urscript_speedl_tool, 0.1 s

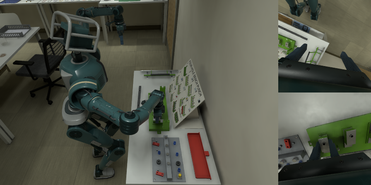R 76 949 784, 0 100 0, 2 0 100, 26. L -162 651 1318, 0 100 0, -19 0 98, 110. Base. Camera 1007, -3 67 74, 100 4 0

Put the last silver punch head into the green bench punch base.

speedl(in_tool([0.001, -0.001, 0.017, 0.00, 0.00, 0.00]), a=5) # right
rq_move(219) # right
speedl(in_tool([0.000, 0.000, 0.000, 0.00, 0.00, 0.00]), a=5) # left
rq_move(0) # left
set_base([0.000, 0.000, 0.00])
